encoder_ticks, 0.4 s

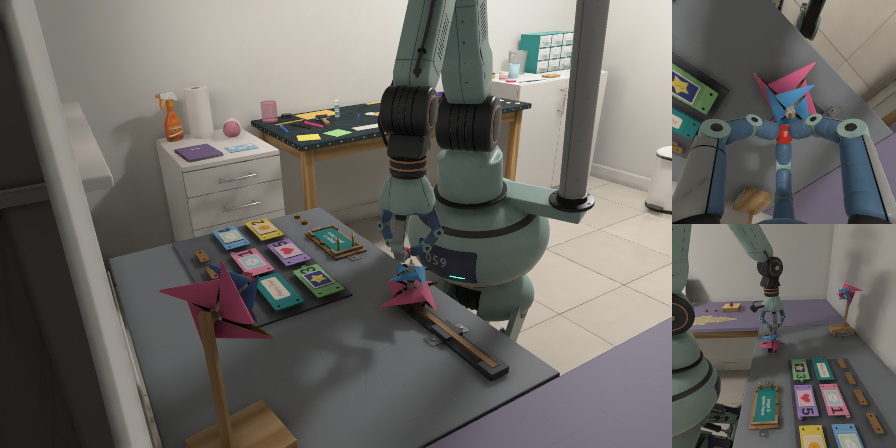R joints -11 2 133 -4 34 -65, 305 61 890, 2 0 -100, 20 98 1, 13, tips 0 -14 132, 13 7 132, -13 7 132. Torso joints 203. Base. Camera 959 472 1301, -69 -60 -41, -64 77 -4
1924,2070,3564,2008,2431,1309,13,0,-14,132,13,7,132,-13,7,132,203,0,0,2048

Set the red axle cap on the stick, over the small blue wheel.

1914,2062,3584,2008,2423,1319,0,0,-9,128,5,3,127,-5,3,127,203,0,0,2048
